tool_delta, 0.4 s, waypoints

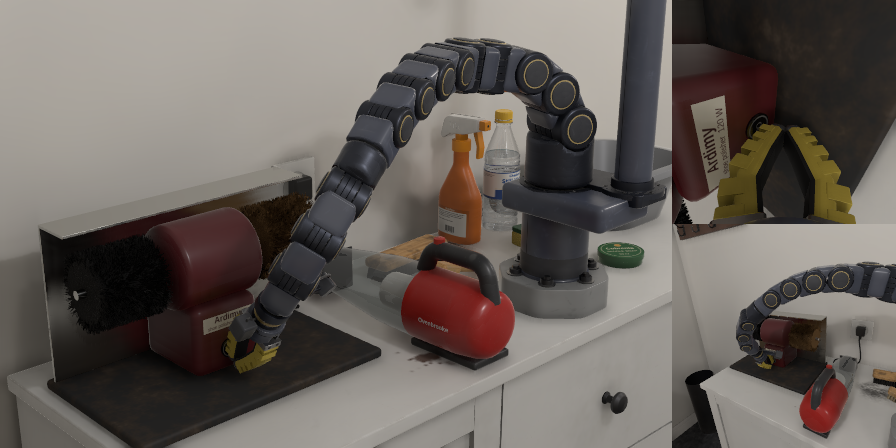R -126 600 1255, -41 79 45, 53 61 -58, 0. Camera 647, 0 32 95, 100 1 0

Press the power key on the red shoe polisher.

R501494506500500500500
